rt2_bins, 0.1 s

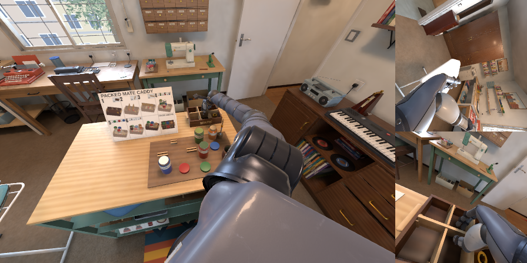R 475 -725 61, 11 11 -99, 59 -81 -3, 21, tips 15 29 125, 24 65 127, 6 64 126, -10 41 60, -22 40 54. L 555 337 573, 96 -23 17, -28 -86 42, 96, tips 15 12 123, 21 -106 124, 4 -106 125, -13 -107 122, -28 -104 102. Base. Head -57 47. Camera 94 -66 675, 37 -56 -74, -83 -55 0

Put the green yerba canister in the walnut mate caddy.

0 128 128 129 128 128 128 207 128 128 128 128 128 128 128 128 128 128 128 128 128 128 128 128 128 128 128 128 128 0 128 128 128 128 128 128 128 128 128 128 128 128 128 128 128 128 128 128 128 128
